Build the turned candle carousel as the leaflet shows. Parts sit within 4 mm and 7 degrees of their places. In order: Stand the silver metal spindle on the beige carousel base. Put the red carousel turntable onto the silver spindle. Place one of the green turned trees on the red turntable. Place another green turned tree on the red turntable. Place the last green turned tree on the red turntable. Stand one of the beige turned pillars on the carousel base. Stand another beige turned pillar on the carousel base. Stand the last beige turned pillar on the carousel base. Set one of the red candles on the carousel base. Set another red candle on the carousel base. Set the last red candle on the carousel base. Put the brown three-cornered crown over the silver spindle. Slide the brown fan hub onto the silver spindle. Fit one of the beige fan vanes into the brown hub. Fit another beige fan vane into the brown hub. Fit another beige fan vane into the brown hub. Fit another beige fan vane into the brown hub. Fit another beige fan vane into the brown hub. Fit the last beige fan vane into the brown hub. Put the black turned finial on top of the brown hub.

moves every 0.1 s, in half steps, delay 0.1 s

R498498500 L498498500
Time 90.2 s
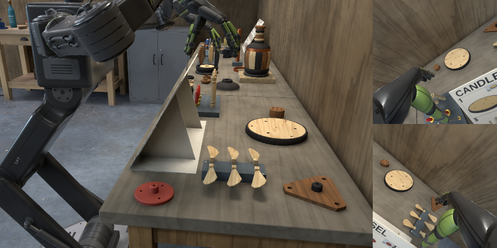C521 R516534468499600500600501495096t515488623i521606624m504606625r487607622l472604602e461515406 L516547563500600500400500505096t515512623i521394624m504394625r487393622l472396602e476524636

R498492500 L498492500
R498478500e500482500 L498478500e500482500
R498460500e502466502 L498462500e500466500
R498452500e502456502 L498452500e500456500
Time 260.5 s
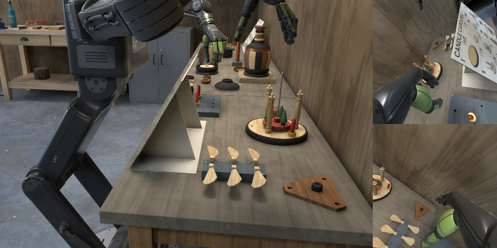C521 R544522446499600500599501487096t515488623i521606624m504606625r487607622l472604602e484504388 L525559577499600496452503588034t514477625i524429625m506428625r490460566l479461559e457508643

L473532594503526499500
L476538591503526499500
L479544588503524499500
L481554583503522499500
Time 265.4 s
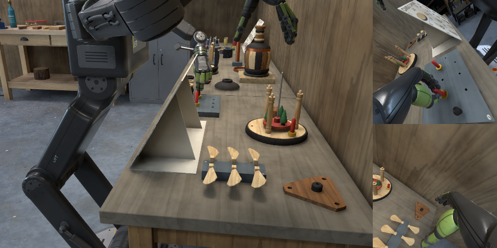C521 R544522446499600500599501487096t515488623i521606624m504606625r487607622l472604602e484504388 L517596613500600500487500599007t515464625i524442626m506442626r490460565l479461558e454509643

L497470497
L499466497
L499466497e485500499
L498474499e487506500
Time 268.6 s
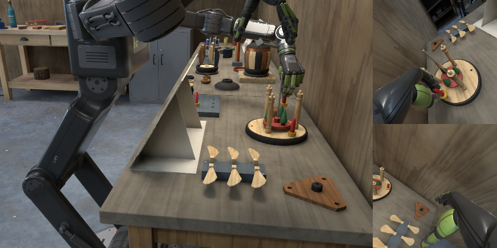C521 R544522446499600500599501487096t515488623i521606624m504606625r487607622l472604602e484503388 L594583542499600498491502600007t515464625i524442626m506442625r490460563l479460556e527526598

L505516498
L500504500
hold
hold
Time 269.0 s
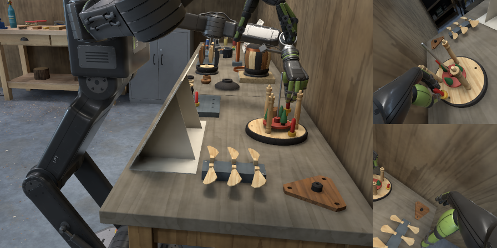C521 R544522446499600500599501487096t515488623i521606624m504606625r487607622l472604602e484503388 L596587541500600498491502600007t515464625i524442626m506442625r490460563l479460556e529528594

hold
hold
L497498503
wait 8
L496504501
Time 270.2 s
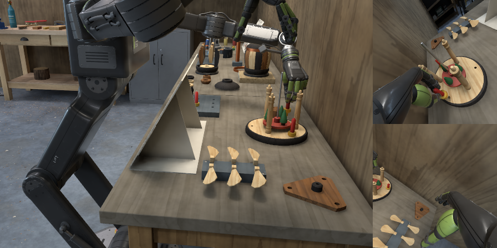C521 R544522446499600500599501487096t515488623i521606624m504606625r487607622l472604602e484503388 L596587541500600498491502600007t515464625i524442626m506442625r490460563l479460556e529528595

L496512501
L497514501
L497510501
L497510501
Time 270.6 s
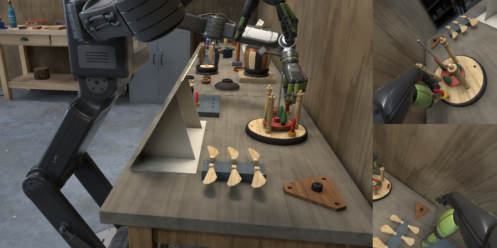C521 R544522446499600500599501487096t515488623i521606624m504606625r487607622l472604602e484503388 L596590541500600498491502600007t515464625i524442626m506442625r490460563l479460556e529529594

L498510499
L498508499
L497508501
L499510502499500502500
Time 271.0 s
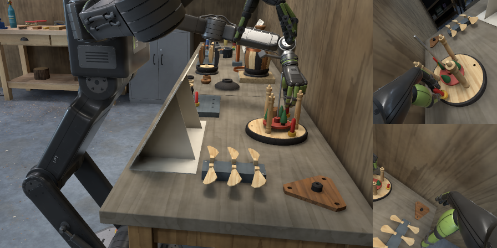C521 R544522446499600500599501487096t515488623i521606624m504606625r487607622l472604602e484503388 L596592541500600498491502600007t515464625i524442626m506442625r490460563l479460556e529531594

L499510502497500503500
L499510502
L499510504497500503500
L497504501
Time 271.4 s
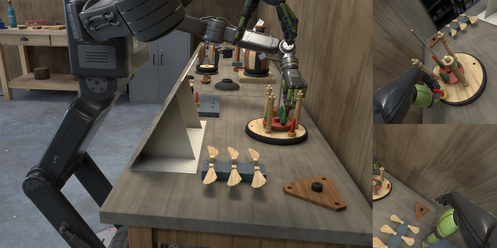C521 R544522446499600500599501487096t515488623i521606624m504606625r487607622l472604602e484503388 L596595541498600496491504600007t515464625i524442626m506442625r490460563l479460556e529532592

hold
hold
L497498501
Lt501497499m500501499
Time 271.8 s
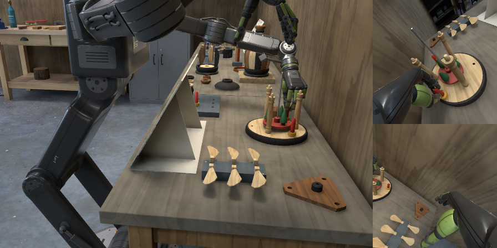C521 R544522446499600500599501487096t515488623i521606624m504606625r487607622l472604602e484503388 L596596541497600495491504599007t515464625i524442626m506442625r490460563l479460556e529533590

Lt500499500i500501500m500501500
Lt500501500i500499500m500499500
Lt500503500i500497500m500497500
Lt500505500i500495500m500494500
Lt500510499i500490499m500489500r500500502l500500501
Lt500507499i500493499m500493500l500500502
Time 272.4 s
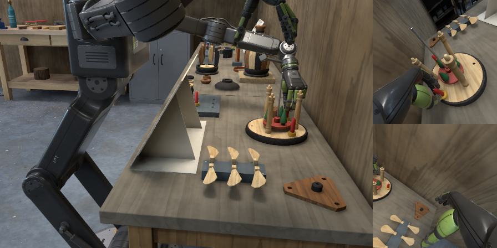C521 R544522446499600500599501487096t515488623i521606624m504606625r487607622l472604602e484503388 L596596541497600495491504599015t515468625i524438626m507438625r490460563l479460556e529533590

Ll500501503
Lt500501500r500500502
Li500501500
L497496501
L497490501
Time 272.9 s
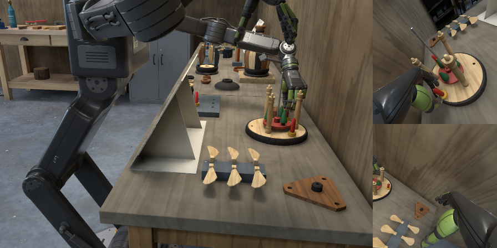C521 R544522446499600500599501487096t515488623i521606624m504606625r487607622l472604602e484503388 L596596541497600495491504600026t515474624i524432625m507432625r490460566l478461559e529533590

L497480501
L497472501e502480505
L497466501
L496464499
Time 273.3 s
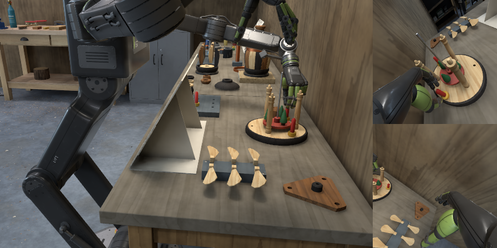C521 R544522446499600500599501487096t515488623i521606624m504606625r487607622l472604602e484504388 L596592542497600496491504600026t515474624i524433625m507432625r490460566l478461559e529531592

L496468499
L497482501
hold
hold
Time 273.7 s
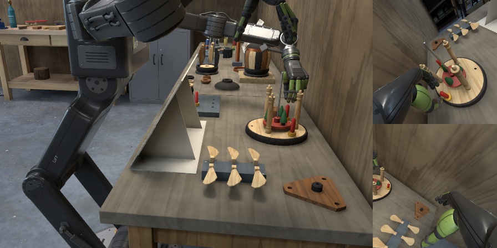C521 R544522446499600500599501487096t515488623i521606624m504606625r487607622l472604602e484504388 L596587542497600495491504599026t515474624i524433625m507432625r490460566l478461559e529528593

hold
hold
L491482507t500504500i500496500m500496500
L485468518
L473460541
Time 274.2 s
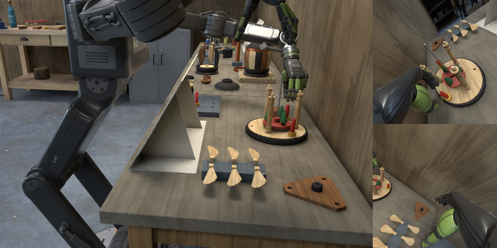C521 R544522446499600500599501487096t515488623i521606624m504606625r487607622l472604602e484504388 L596585542497600495491504600030t515476624i524431625m507431625r490460566l478461559e529527595

L458462564
L446466581501498498500
L441474583e445480583
L435482583502500501500
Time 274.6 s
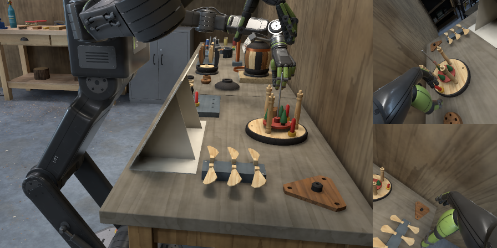C521 R544522446499600500599501487096t515488623i521606624m504606625r487607622l472604602e484504388 L586578557499600496490504599034t515478624i524429625m507428625r490460566l478461559e521524610

L429486581502500501500
L423490573502498501500
L417492566
L411494560
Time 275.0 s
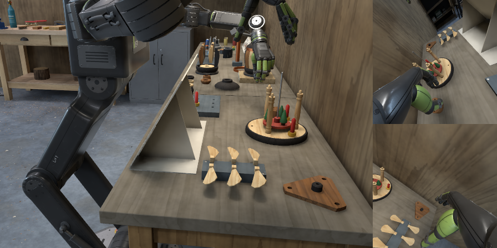C521 R544522446499600500599501487096t515488623i521606624m504606625r487607622l472604602e484504388 L571575574499600497489503599034t515478624i524429625m507428625r490460566l478461559e505520627

L406498550502500501500
L399502539
L396504529502498501500
L393506520502498501500
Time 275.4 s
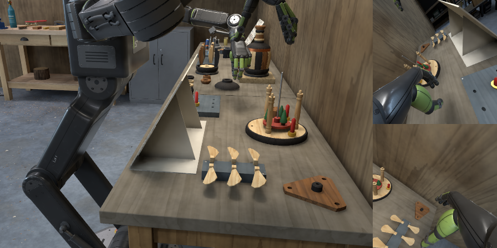C521 R544522446499600500599501487096t515488623i521606624m504606625r487607622l472604602e484504388 L550575584500600498489502599034t515478624i524429625m507428625r490460566l478461559e486517638

L392510511
L392518504502500501500
L398522500e419478512
L411526498500498500500
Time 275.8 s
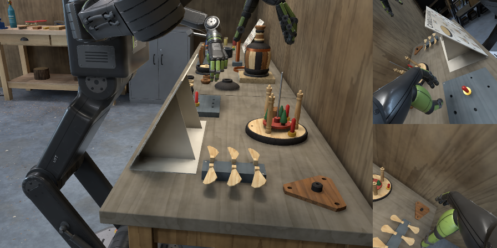C521 R544522446499600500599501487096t515488623i521606624m504606625r487607622l472604602e484504388 L527579586500600500488500599034t515478624i524429625m507428625r490460566l478461559e465511643

L431528497
L452532498
L475528500
L489516500
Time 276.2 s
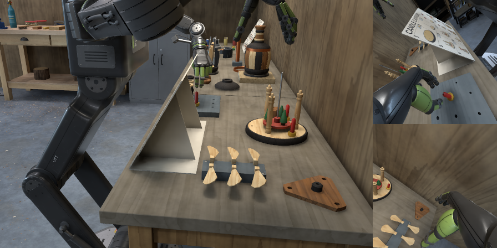C521 R544522446499600500599501487096t515488623i521606624m504606625r487607622l472604602e484503388 L514585586500600500487500599034t515478624i524429625m507428625r490460566l478461559e454508643

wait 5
L499498497
hold
hold
hold
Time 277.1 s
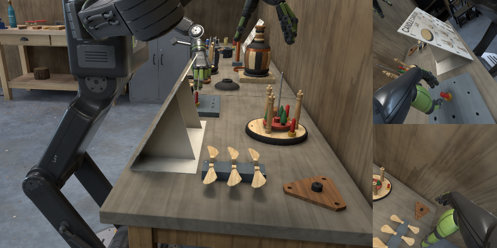C521 R544522446499600500599501487096t515488623i521606624m504606625r487607622l472604602e484503388 L513587586500600500487500599034t515478624i524429625m507428625r490460566l478461559e454508643

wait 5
L498516499
L499532502
L499536502
L498528499
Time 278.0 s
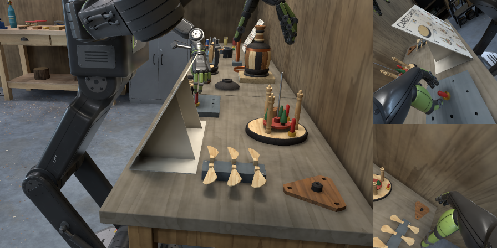C521 R544522446499600500599501487096t515488623i521606624m504606625r487607622l472604602e484503388 L513592586500600500487500599034t515478624i524429625m507428625r490460566l478461559e456508643

L498522499
L498514499
L496506499
hold
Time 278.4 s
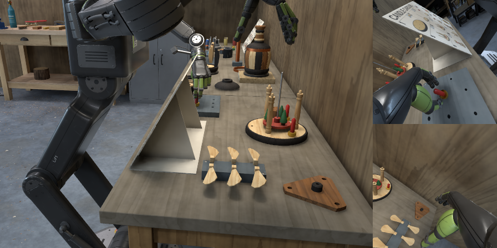C521 R544522446499600500599501487096t515488623i521606624m504606625r487607622l472604602e484503388 L513596586500600500487500599034t515478624i524429625m507428625r490460566l478461559e458510644

hold
hold
Lt500494500i500505500m500505500
hold
Li500505500m500505500
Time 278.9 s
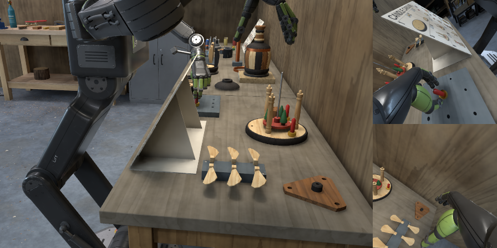C521 R544522446499600500599501487096t515488623i521606624m504606625r487607622l472604602e484503388 L513596586500600500487500599029t515475624i524431625m507431625r490460566l478461559e458510644

Lt500495500i500505500m500505500
Lt500496500i500505500m500505500
Lt500496500i500505500m500505500
Lt500496500i500505500m500505500
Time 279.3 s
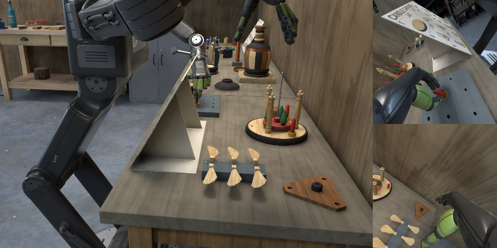C521 R544522446499600500599501487096t515488623i521606624m504606625r487607622l472604602e484503388 L513596586500600500487500599017t515469624i524438625m507437625r490460566l478461559e458510644

Lt500496500i500505500m500505500
Lt500496500i500505500m500505500
Lt500496500i500505500m500506500
Lt500501500i500506500m500501500
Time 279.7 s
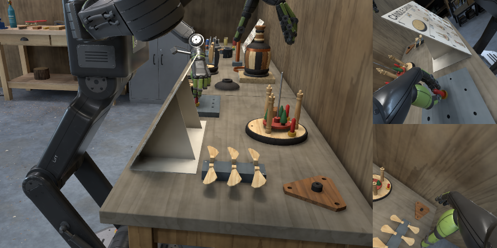C521 R544522446499600500599501487096t515488623i521606624m504606625r487607622l472604602e484503388 L513596586500600500487500599008t515466625i524443626m507442626r490460566l478461559e458510644

Lt500496499i499501499m500501499r500500499
L498494499r500500498l501500499
L498488499m500501499l501500498
L498478499r500499498
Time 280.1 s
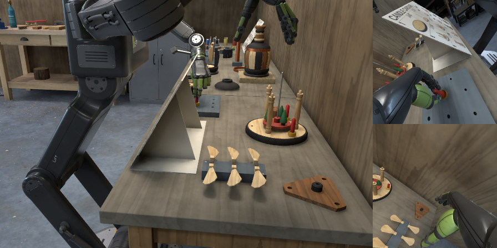C521 R544522446499600500599501487096t515488623i521606624m504606625r487607622l472604602e484503388 L513596586500600500487500599007t515466625i524443625m507443626r490460565l479461559e458509644

L498472499
L499468497
L499466497
L498474499
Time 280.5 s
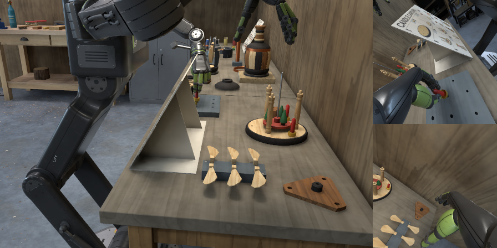C521 R544522446499600500599501487096t515488623i521606624m504606625r487607622l472604602e484503388 L513590586500600500487500599007t515465625i524443625m507443626r491459563l479461557e455508643

L496486499
hold
hold
hold
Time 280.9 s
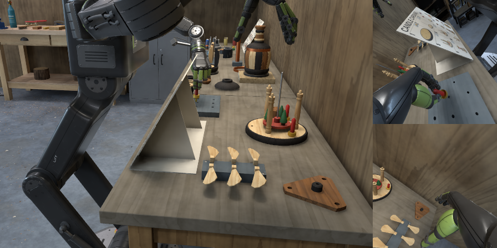C521 R544522446499600500599501487096t515488623i521606624m504606625r487607622l472604602e484503388 L513587586500600500487500599007t515465625i524443625m507443626r491459563l479461557e454508643

L508498488
L520498473
L532498456
L543500443502502501500
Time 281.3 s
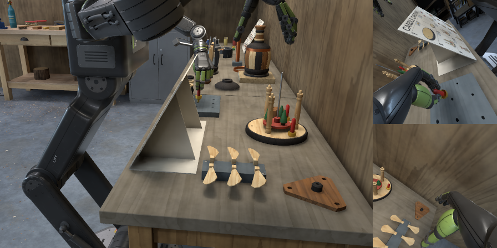C521 R544522446499600500599501487096t515488623i521606624m504606625r487607622l472604602e484503388 L516588582500600500487500599007t515465625i524443625m507443626r491459563l479461557e457509643

L554498432
L558498427
L558498425501500498500
L559496423
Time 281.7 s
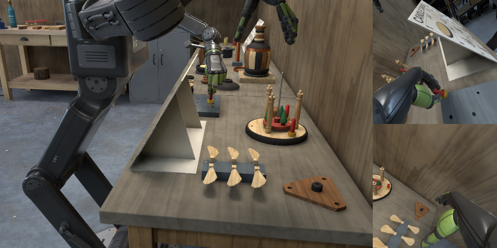C521 R544522446499600500599501487096t515488623i521606624m504606625r487607622l472604602e484503388 L528588568499600500488499599007t515465625i524443625m507443626r491459563l479461557e474516642

L558496425501502498500
L558498425e587520457
L558498425499502497500e582514453
L558496425
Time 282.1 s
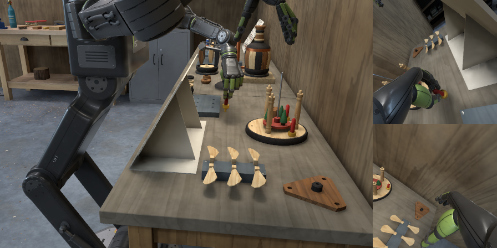C521 R544522446499600500599501487096t515488623i521606624m504606625r487607622l472604602e484503388 L542588551500600501489499599007t515465625i524443625m507443626r491459563l479461557e494522634

L556498426501502498500
L555498428
L548498436
L539496450
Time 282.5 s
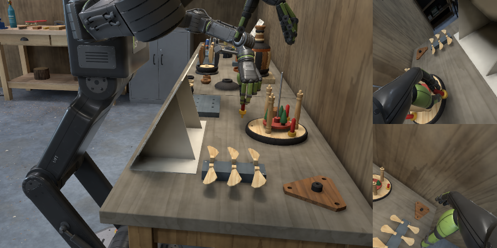C521 R544522446499600500599501487096t515488623i521606624m504606625r487607622l472604602e484504388 L555588535500600501491499600007t515465625i524443625m507443626r491459563l479461557e511525621

L528496463
L520496473
L509498486
hold
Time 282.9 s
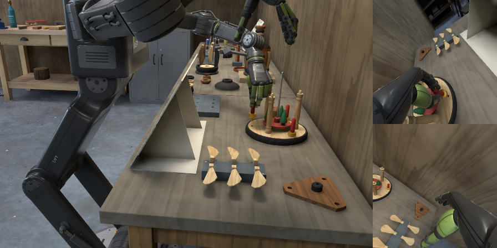C521 R544522446499600500599501487096t515488623i521606624m504606625r487607622l472604602e484504388 L561588528500600501490499600007t515465625i524443625m507443626r491459563l479461557e518527613

hold
hold
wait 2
L497498503
hold
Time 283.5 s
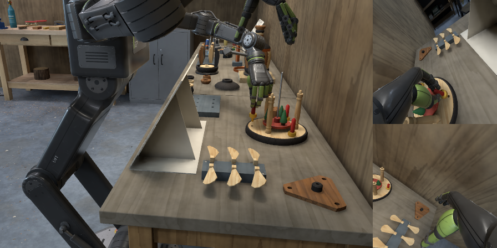C521 R544522446499600500599501487096t515488623i521606624m504606625r487607622l472604602e484504388 L561588528501600501490499600007t515465625i524443625m507443626r491459563l479461557e518527612

hold
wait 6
L500504500
L500510500
L500510500
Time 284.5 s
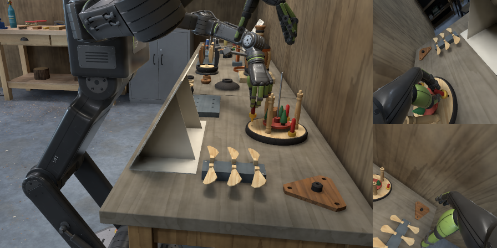C521 R544522446499600500599501487096t515488623i521606624m504606625r487607622l472604602e484504388 L561588528501600501490499600007t515465625i524443625m507443626r491459563l479461557e518527613

L498508499
L497508501
L497510501
L499510502
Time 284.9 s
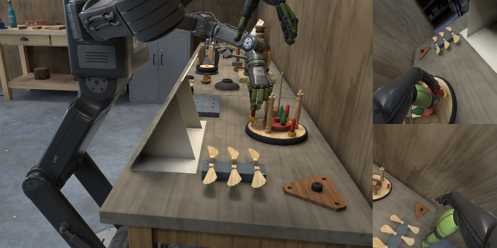C521 R544522446499600500599501487096t515488623i521606624m504606625r487607622l472604602e484504388 L561591528501600501491499600007t515465625i524443625m507443626r491459563l479461557e518528612

L497510501
L498510499
L498510499
L497510501e504498495
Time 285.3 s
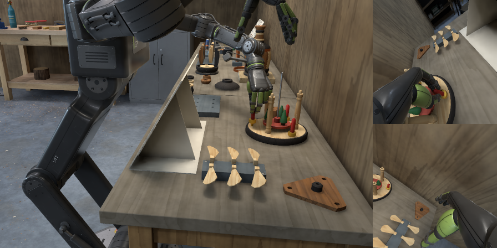C521 R544522446499600500599501487096t515488623i521606624m504606625r487607622l472604602e484504388 L561594528501600501490499600007t515465625i524443625m507443626r491459563l479461557e518530612

L497510501
hold
hold
L498498499
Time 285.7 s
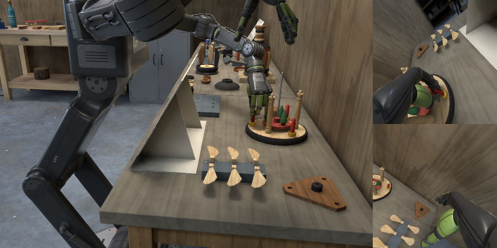C521 R544522446499600500599501487096t515488623i521606624m504606625r487607622l472604602e484503388 L561596528501600501490499600007t515465625i524443625m507443626r491459563l479461557e518530611

hold
Lt500498499i500501500r500500499l500499499
Lt500499500m500501500l500500499
Lt500501500i500499500m500499500r500500501l500501500
Lt500503500i500497500m500496500r500500501l500501501
Lt500505500i500494500m500494500
